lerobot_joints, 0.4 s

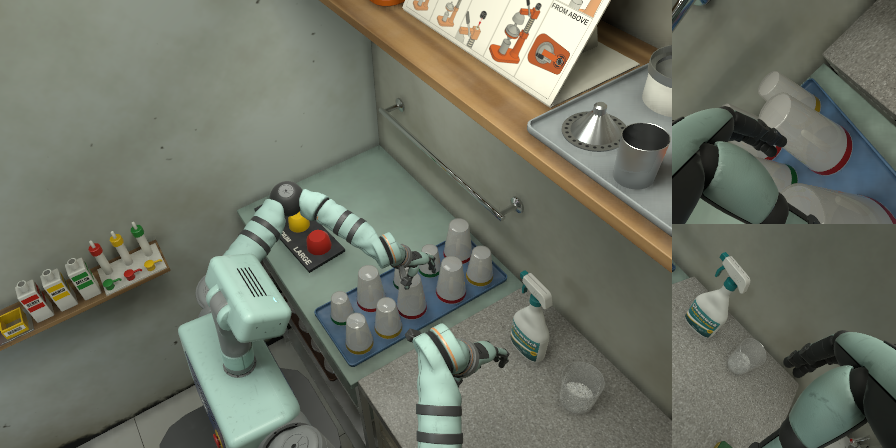R joints 112 95 -56 112 139 -116 85, 410 -298 439, 0 0 -100, 100 0 0, 81, tips 13 -10 103, 18 89 104, 3 90 105. L joints 101 55 -93 102 85 -78 107, 572 135 154, 0 0 -100, -99 -11 0, 78, tips 13 6 105, 18 -85 106, 3 -85 105. Torso joints 253. Base. Camera 4 -737 1478, 26 64 -72, 87 -48 -12
{"right_j1.pos": 111.5, "right_j2.pos": 95.3, "right_j3.pos": -56.4, "right_j4.pos": 112.1, "right_j5.pos": 139.1, "right_j6.pos": -116.4, "right_j7.pos": 85.0, "right_grip.pos": 100, "right_thumb_x.pos": 12.6, "right_thumb_y.pos": -10.3, "right_thumb_z.pos": 103.3, "right_index_x.pos": 17.8, "right_index_y.pos": 89.0, "right_index_z.pos": 104.3, "right_middle_x.pos": 3.4, "right_middle_y.pos": 89.6, "right_middle_z.pos": 105.3, "left_j1.pos": 101.4, "left_j2.pos": 55.2, "left_j3.pos": -92.7, "left_j4.pos": 101.6, "left_j5.pos": 84.6, "left_j6.pos": -77.7, "left_j7.pos": 106.7, "left_grip.pos": 97, "left_thumb_x.pos": 12.6, "left_thumb_y.pos": 6.0, "left_thumb_z.pos": 104.6, "left_index_x.pos": 17.8, "left_index_y.pos": -84.6, "left_index_z.pos": 105.5, "left_middle_x.pos": 3.4, "left_middle_y.pos": -85.2, "left_middle_z.pos": 105.4, "t1.pos": 253.1, "forward.pos": 0.0, "left.pos": 0.0, "turn_left.pos": 0.0}

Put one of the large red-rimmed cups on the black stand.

{"right_j1.pos": 111.5, "right_j2.pos": 95.3, "right_j3.pos": -56.4, "right_j4.pos": 112.1, "right_j5.pos": 139.1, "right_j6.pos": -116.4, "right_j7.pos": 85.0, "right_grip.pos": 100, "right_thumb_x.pos": 12.6, "right_thumb_y.pos": -10.3, "right_thumb_z.pos": 103.3, "right_index_x.pos": 17.8, "right_index_y.pos": 89.0, "right_index_z.pos": 104.3, "right_middle_x.pos": 3.4, "right_middle_y.pos": 89.6, "right_middle_z.pos": 105.3, "left_j1.pos": 101.1, "left_j2.pos": 57.4, "left_j3.pos": -92.7, "left_j4.pos": 104.0, "left_j5.pos": 84.1, "left_j6.pos": -77.6, "left_j7.pos": 106.9, "left_grip.pos": 98, "left_thumb_x.pos": 12.8, "left_thumb_y.pos": 6.3, "left_thumb_z.pos": 104.5, "left_index_x.pos": 17.8, "left_index_y.pos": -84.8, "left_index_z.pos": 105.5, "left_middle_x.pos": 3.4, "left_middle_y.pos": -85.1, "left_middle_z.pos": 105.4, "t1.pos": 253.1, "forward.pos": 0.0, "left.pos": 0.0, "turn_left.pos": 0.0}
